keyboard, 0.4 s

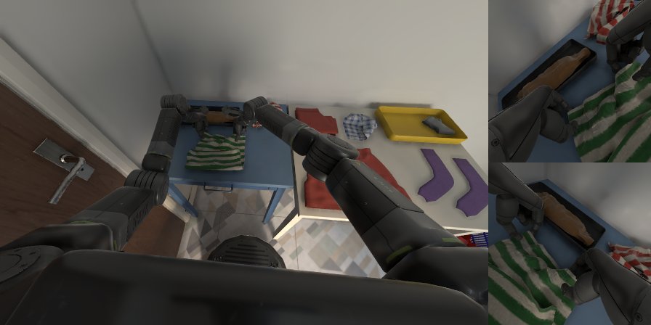R -40 582 515, -22 94 -27, -23 22 95, 5, tips 16 32 123, 16 61 124, 6 44 73, -10 40 65, -21 39 59. L -192 583 535, 8 97 -25, -24 -22 -94, 5, tips 16 -32 123, 16 -60 124, 6 -43 74, -10 -40 65, -21 -39 59. Base. Head 5 55. Camera 1373, 0 84 54, 100 0 0

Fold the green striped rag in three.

R> d1 w1 z4 thumb -1 -7 3 index -2 8 3 middle 0 -1 1 L> f1 x1 thumb -2 8 3 index -2 -8 3 middle 0 0 1 ring 0 1 2 little 0 0 2
